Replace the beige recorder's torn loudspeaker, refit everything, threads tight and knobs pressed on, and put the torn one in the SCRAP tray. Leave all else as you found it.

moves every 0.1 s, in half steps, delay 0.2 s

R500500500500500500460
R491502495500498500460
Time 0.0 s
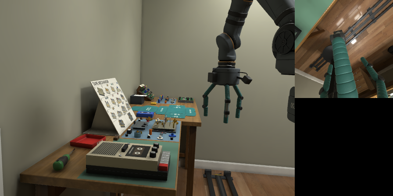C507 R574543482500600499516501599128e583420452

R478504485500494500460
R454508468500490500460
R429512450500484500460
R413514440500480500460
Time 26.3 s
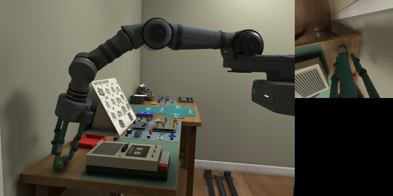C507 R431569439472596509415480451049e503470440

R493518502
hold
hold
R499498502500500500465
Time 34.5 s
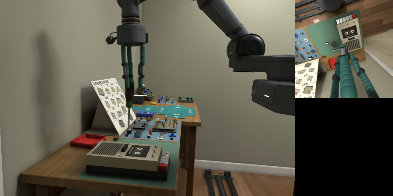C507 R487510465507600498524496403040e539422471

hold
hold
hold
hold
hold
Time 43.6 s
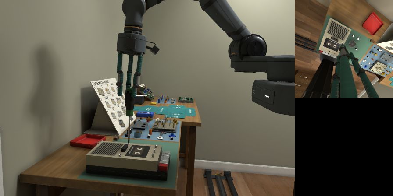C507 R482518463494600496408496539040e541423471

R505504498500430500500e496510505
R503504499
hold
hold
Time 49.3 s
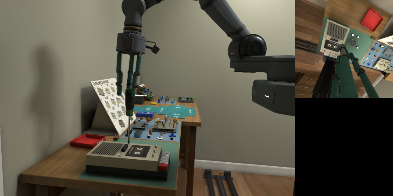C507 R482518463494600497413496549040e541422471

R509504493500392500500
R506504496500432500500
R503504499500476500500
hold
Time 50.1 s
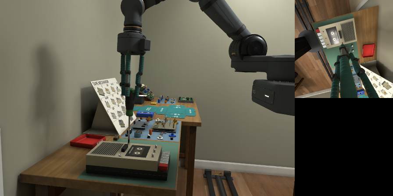C507 R484517462498600493406496466040e540424472

R492494505500594500500
R491500507500612500500
R491500507498616499500
R494500511498616499500e500504500
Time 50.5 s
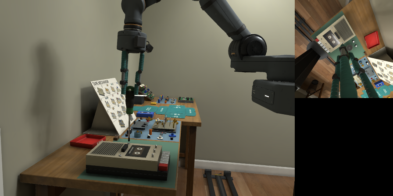C507 R482516463495600495401496513040e541423472

R498500512500616500500
R502500511500616500500
R500498511498616499500
R503500510498616499500
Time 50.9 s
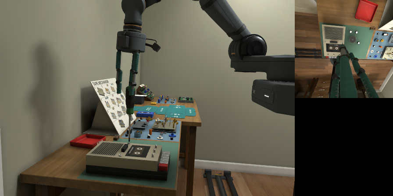C507 R482516465494600501447496585040e541423471

R507500511500618500500
R510500508500618500500
R511500506500616500500
R512500502500616500500e496510500
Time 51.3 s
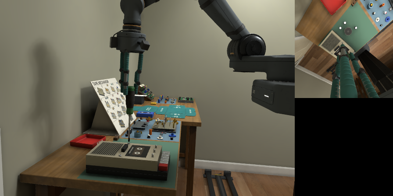C507 R483516467497600505533496594040e540422470

R513500500500616500500e497508501
R513500499498616499500
R511498493498618499500
R509500493500618500500
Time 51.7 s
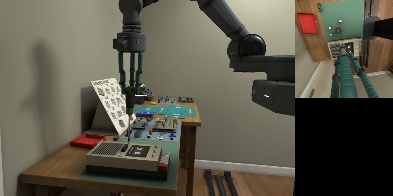C507 R485516468502600506594496534040e539423470

R507500492500616500500
R506500489500616500500
R504498489498616499500
R502500488498616499500
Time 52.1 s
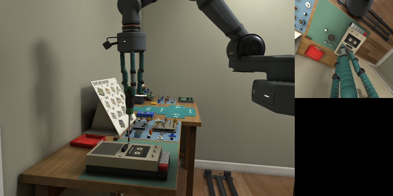C507 R487516466506600502585496448040e538423470

R500500489500608500500e504504506
R498500493500568500500
hold
hold
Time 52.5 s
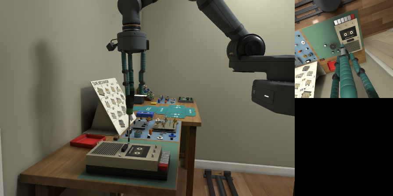C507 R487516463506600497518496402040e538423471

R500500500500500500500
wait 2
R499506502
R499514502500492500500
R500512504502452501500
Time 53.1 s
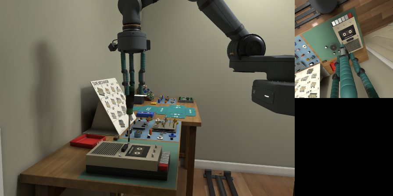C507 R487516463506600496517495402040e538423471

R503504510502408501500
R500504513502386501500
R498504512502382501500
R494504511502382501500
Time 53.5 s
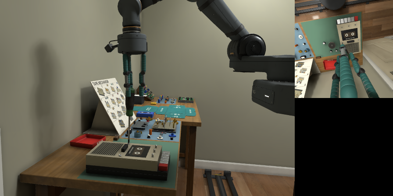C507 R487517465506600499550496414040e538424471

R492504510502382501500
R489504507502382501500
R487504506502382501500
R489504502502382501500
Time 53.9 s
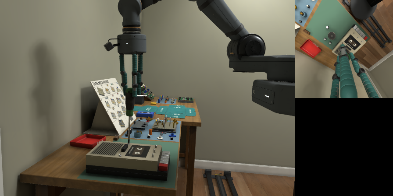C507 R486517467505600504599496484040e538423470

R487504500502382501500e508504503
R488504498502382501500
R489504496500382500500
R489504494500382500500
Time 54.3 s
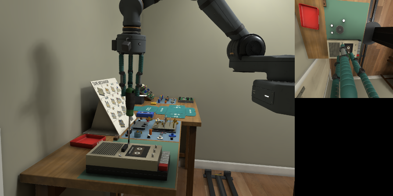C507 R484517468500600506574496567040e539423469

R491504490502382501500
R493504489502382501500
R496504488500382500500
R500504489500382500500
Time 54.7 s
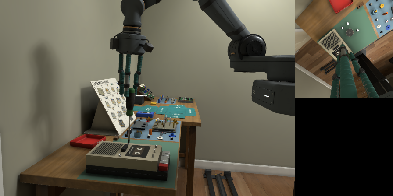C507 R482517466495600503495496600040e540423470

R502504488500382500500
R506504489502382501500
R508504490502382501500e500510506
R509504493500382500500
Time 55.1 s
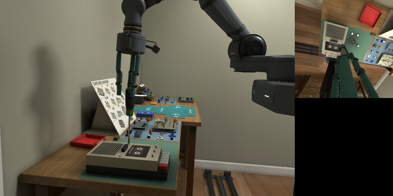C507 R482517464494600498419496559040e541422471

R508504495500390500500
R505504498500430500500
hold
hold
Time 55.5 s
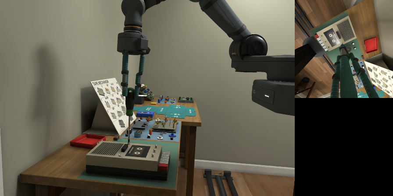C507 R483517462497600493403496476040e540424472

R500504500500498500500
hold
hold
R500496500
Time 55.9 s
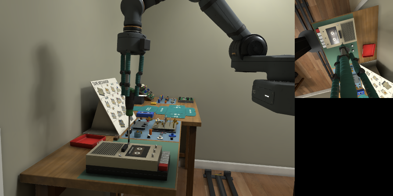C507 R484517462498600494406496466040e540424472

R500488500500508500500
R495488502500550500500
R492496505500594500500
R491500507500612500500
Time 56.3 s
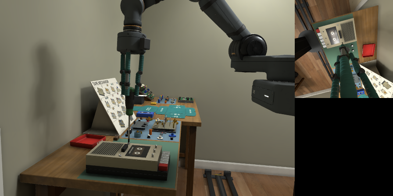C507 R484516462498600494405496468040e541423472

R491500507498616499500
R495500509498616499500
R498500512500616500500e501504498
R500498513500616500500
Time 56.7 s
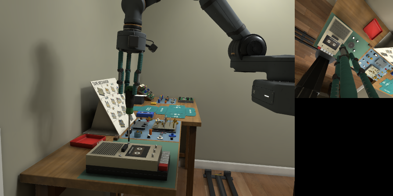C507 R482516463495600497410497544040e541422471

R502498511498616499500
R505500510498616499500
R507500509500618500500
R510500508500618500500
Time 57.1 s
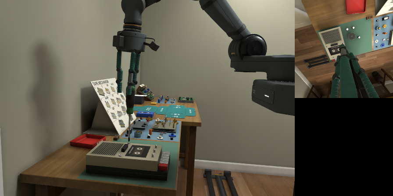C507 R482516466495600502478497597040e541422471

R511500506500616500500
R511500504498616499500
R511500500498616499500
R511500498500616500500e496508500
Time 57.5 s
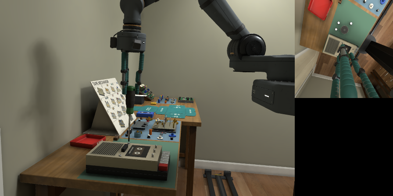C507 R484516468499600506562496579040e540422470

R512500496500616500500
R511500493498618499500
R508498490498618499500
R504500489500616500500
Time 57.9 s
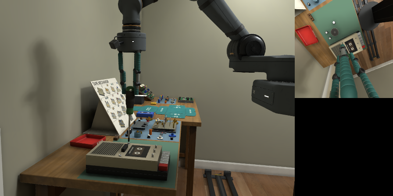C507 R486516467504600505600496502040e539423470

R504500489500616500500
R502500490498616499500
R500498489498608499500
R498500493500568500500
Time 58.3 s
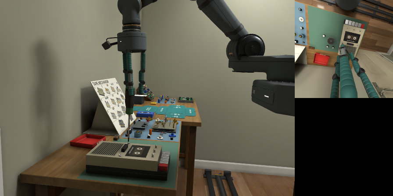C507 R487516465506600500564496423040e538423470

R500500496500524500500
hold
hold
R499508502
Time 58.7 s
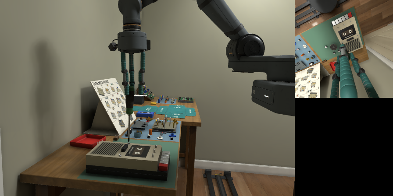C507 R487516463505600497517496401040e538422470

R500514500500492500500e499510504
R503512503500452500500e499510504
R503506510500406500500e498504499
R500504513500386500500e496504499
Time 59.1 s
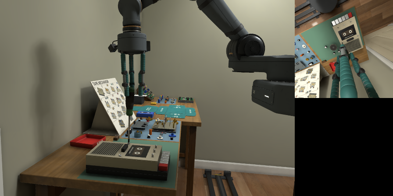C507 R487517464505600497519496402040e538423471

R498504512502384501500
R495504509502382501500
R493504508502382501500
R491504507502382501500
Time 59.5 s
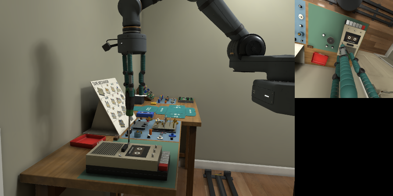C507 R487517466506600501582496444040e538424470

R489504507500382500500
R489504502500382500500
R487504500502382501500
R489504496502382501500
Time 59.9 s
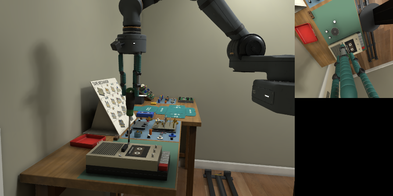C507 R485517468502600505592496539040e539423470

R489504496500382500500
R489504494500382500500e506504507
R493504491500382500500e506504507
R495504490502382501500e505502504
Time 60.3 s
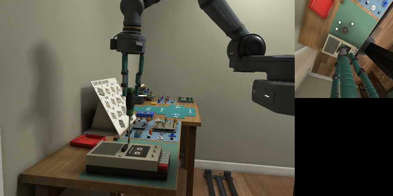C507 R483517467497600505538497593040e539422470

R498504489502382501500e503500503
R500504487500382500500e502506507
R502504488500382500500e500506506
R504504489500382500500
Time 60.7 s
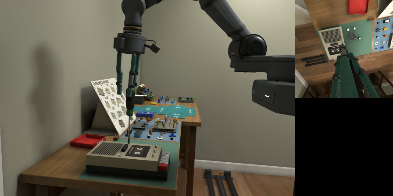C507 R482517465494600501452496587040e541423471

R506504489500384500500
R508504490502384501500
R509504493502390501500
R507504498500430500500
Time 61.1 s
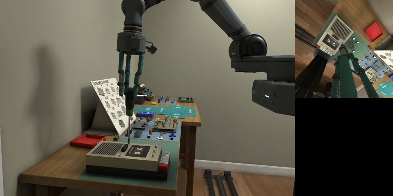C507 R482517463495600496402496518040e541423472

hold
R500504500
hold
hold
